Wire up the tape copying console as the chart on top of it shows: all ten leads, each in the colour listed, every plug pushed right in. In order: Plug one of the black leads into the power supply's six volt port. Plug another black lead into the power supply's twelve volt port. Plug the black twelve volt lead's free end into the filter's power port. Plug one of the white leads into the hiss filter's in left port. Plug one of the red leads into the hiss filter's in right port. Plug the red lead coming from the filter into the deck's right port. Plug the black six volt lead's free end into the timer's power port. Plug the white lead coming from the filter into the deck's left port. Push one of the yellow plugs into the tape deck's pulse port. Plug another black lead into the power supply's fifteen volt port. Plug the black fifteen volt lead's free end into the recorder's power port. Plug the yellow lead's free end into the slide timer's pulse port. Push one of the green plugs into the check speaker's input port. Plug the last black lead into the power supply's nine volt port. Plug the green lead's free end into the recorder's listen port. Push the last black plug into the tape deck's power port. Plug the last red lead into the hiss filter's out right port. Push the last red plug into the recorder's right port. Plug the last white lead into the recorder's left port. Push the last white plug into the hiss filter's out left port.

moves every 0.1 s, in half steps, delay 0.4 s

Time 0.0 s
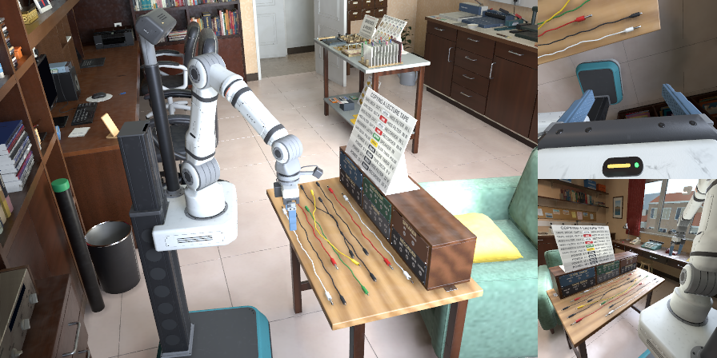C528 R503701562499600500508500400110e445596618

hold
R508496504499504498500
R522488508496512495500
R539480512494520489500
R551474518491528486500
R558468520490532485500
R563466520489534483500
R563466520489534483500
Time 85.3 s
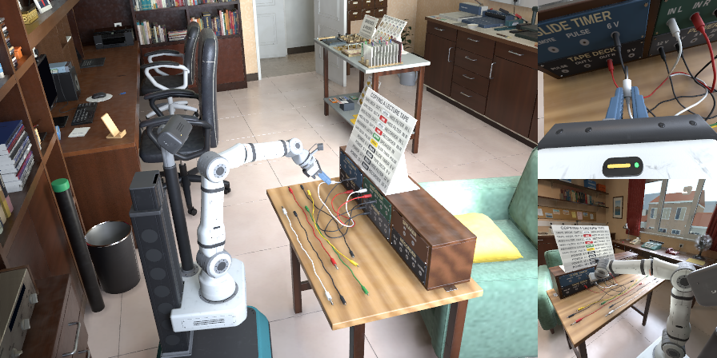C528 R547750707566575507510500401013e435693646

R534548547502490493500
R534528526
R522512508
R510504502
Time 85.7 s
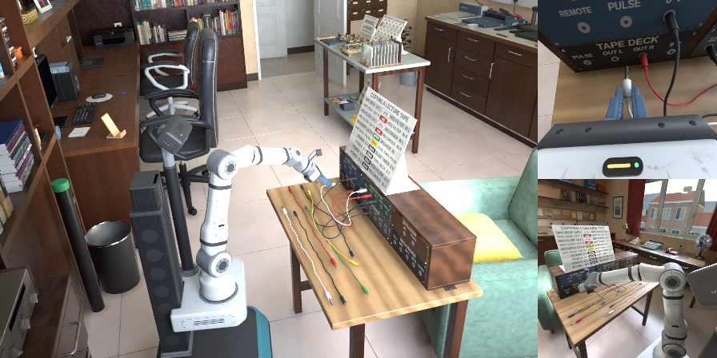C528 R551764725570570515521500402013e442695654

hold
hold
R506498501
R514498501500498500500
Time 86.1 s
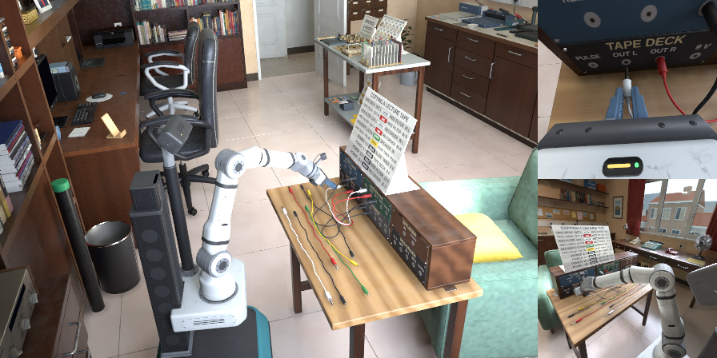C528 R556770730571568518524500403013e449698661

R515500503
R513500503
R511500504
R515500503
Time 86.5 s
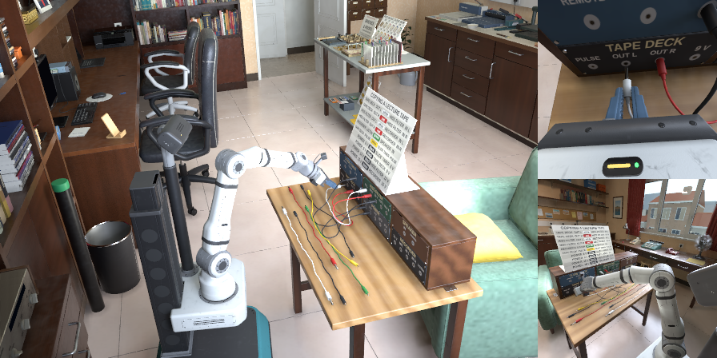C528 R557769730571568518524500403013e449698661

R517498504
R518498503
R521498503500500497500
R522498505
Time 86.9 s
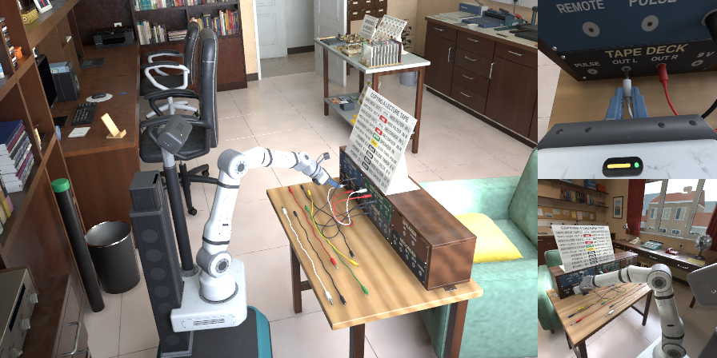C528 R560769731571568518525500403013e451699662

R522498505
R528498505
R528500505
R525500505
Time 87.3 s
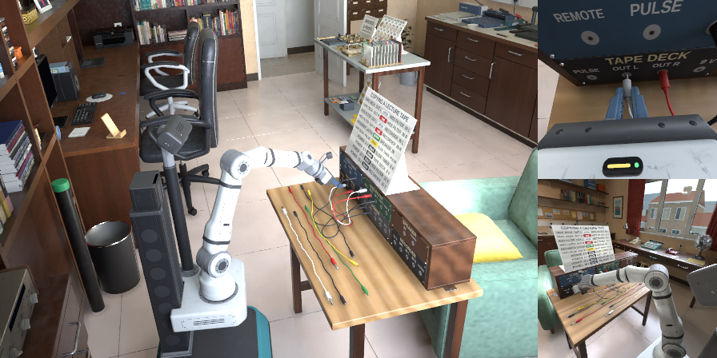C528 R563769732571568518525500403013e454700663

R522500505
hold
hold
R513500503
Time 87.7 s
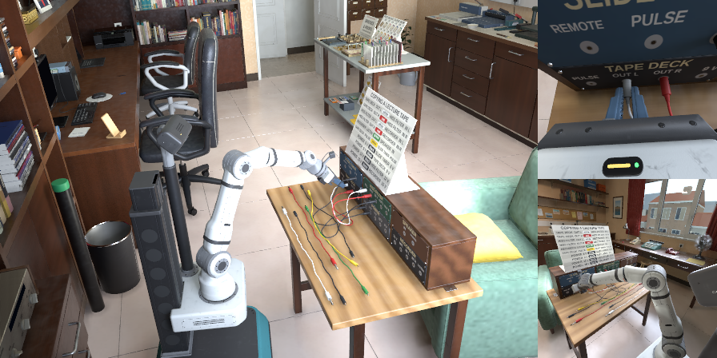C528 R565769732571569518525500403013e456701664

R506500501502500496514
hold
R504500502
hold
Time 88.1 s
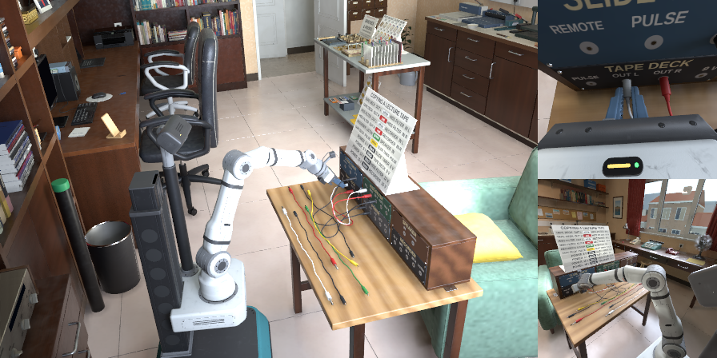C528 R565769732570569518525500403013e456701665

R494496499
R481482495
R461466488
R441446476499502506500
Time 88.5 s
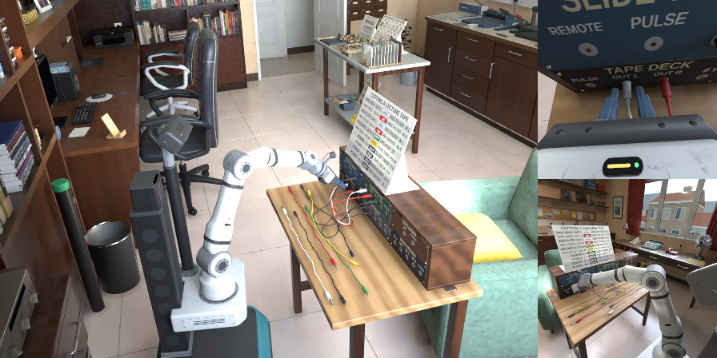C528 R566769733571568518525500403027e456701665

R430438459499506511500
R432438440497512515500
R444448419497518518500
R471468399499526514500
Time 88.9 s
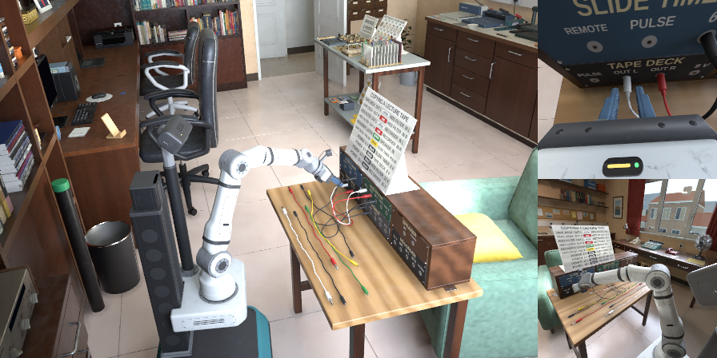C528 R561765731571568518525500403027e452699662

R494484383499532508500
R507496377498534504500
R512500376498534501500
R515500376500536500500
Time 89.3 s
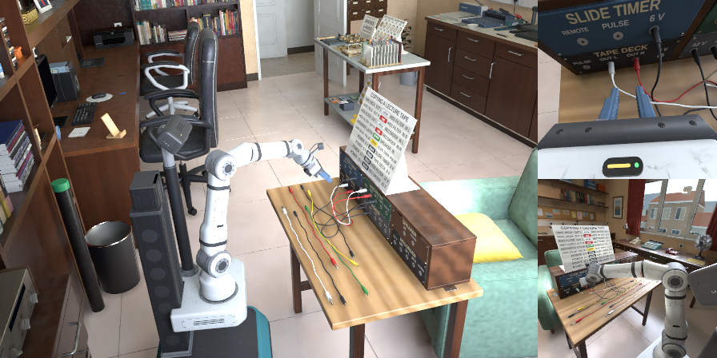C528 R548753717565575511515501401027e441694652

R515500376500536500500
R513498378500536500500
R512500376500536500500
R513500375500536500500
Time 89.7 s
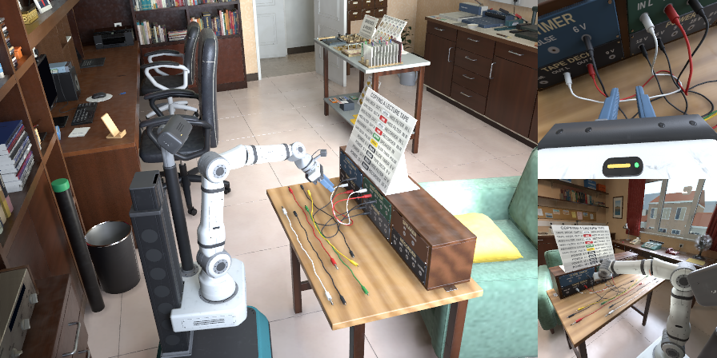C528 R550752693564576495492501400027e435693645

R512500376498536501500
R513500378498536501500
R512500376499536498500
R512502376499534498500
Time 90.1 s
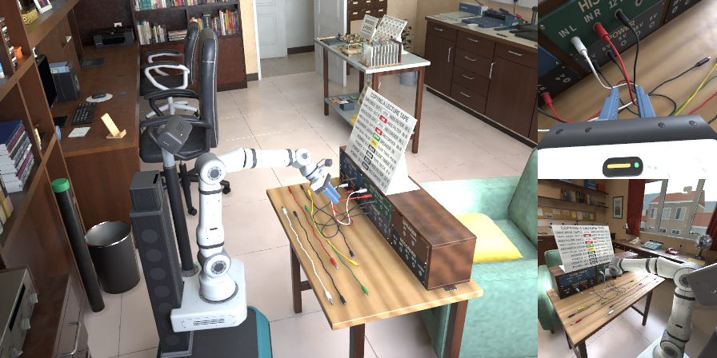C528 R553752668561577480468502405027e432692642

R509506379500534500500
R507518380498534501500
R504528382498534501500
R502540389497532500500
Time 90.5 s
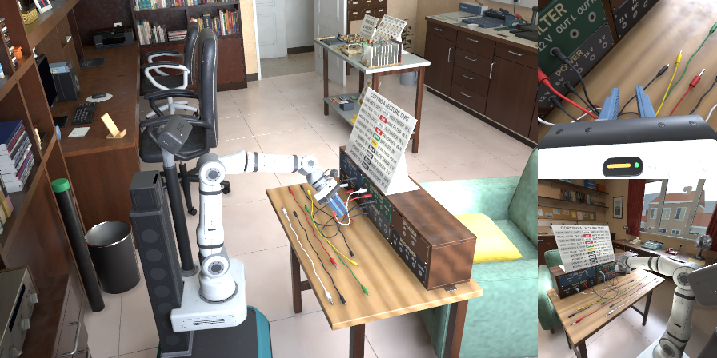C528 R555752642555577466446502416027e433692640

R501544401497528500500
R499540423498522501500
R499530446498516501500
R498516473
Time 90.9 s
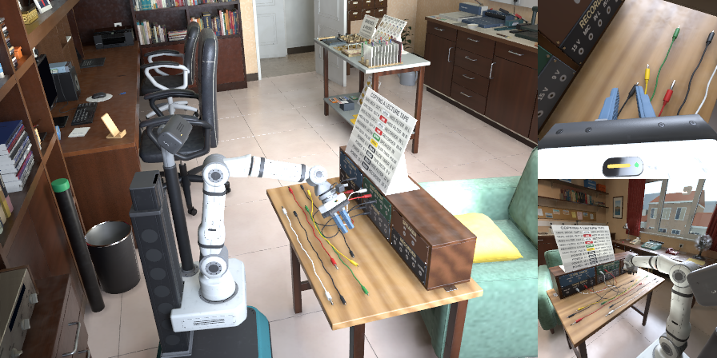C528 R557756618545577454428501431027e438693639

R501506492
hold
hold
R505516493500502500496
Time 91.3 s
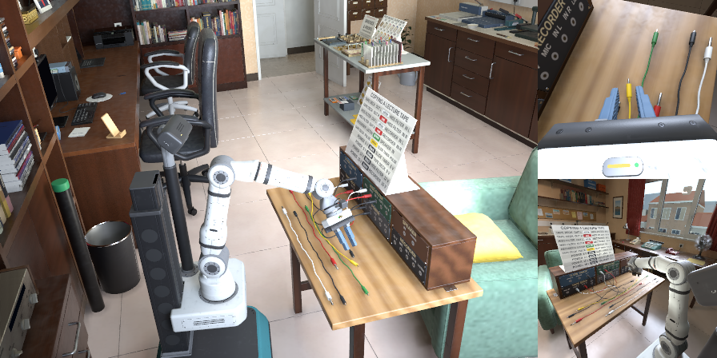C528 R556764604537577448419500442027e444694637

R510534490
R511550488
R506552492
R503546495
